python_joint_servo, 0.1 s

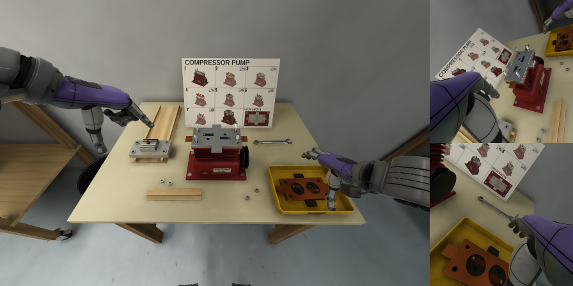R joints 62 95 -56 141 36 -52 70, 388 -302 78, 1 1 -100, 100 -2 1, 96, tips 15 -36 106, 21 129 108, 4 126 110, -13 123 109. L joints 116 78 -68 132 94 -68 13, 413 197 247, 0 0 -100, -73 69 0, 67, tips 15 10 123, 16 -102 125, 6 -43 74, -10 -41 66. Torso joints 379. Base. Head 0 48. Camera 181 0 476, 67 0 -74, 0 -100 0
right.servo_j([1.080, 1.661, -0.986, 2.462, 0.632, -0.907, 1.220])
right.gripper.move(0.096)
right.move_thumb(0.015, -0.036, 0.106)
right.move_index(0.021, 0.129, 0.108)
right.move_middle(0.004, 0.126, 0.110)
right.move_ring(-0.013, 0.123, 0.109)
left.servo_j([2.033, 1.358, -1.184, 2.306, 1.643, -1.192, 0.226])
left.gripper.move(0.067)
left.move_thumb(0.015, 0.010, 0.123)
left.move_index(0.016, -0.102, 0.125)
left.move_middle(0.006, -0.043, 0.074)
left.move_ring(-0.010, -0.041, 0.066)
torso.move(0.379)
base.move(0.000, 0.000, 0.000)
head.move(-0.001, 0.837)

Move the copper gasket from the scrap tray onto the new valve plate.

right.servo_j([1.073, 1.652, -0.992, 2.457, 0.614, -0.909, 1.215])
right.move_thumb(0.015, -0.032, 0.111)
right.move_index(0.021, 0.122, 0.113)
right.move_middle(0.004, 0.124, 0.113)
right.move_ring(-0.013, 0.122, 0.112)
left.gripper.move(0.068)
left.move_index(0.016, -0.104, 0.124)
left.move_middle(0.006, -0.044, 0.074)
left.move_ring(-0.010, -0.041, 0.065)
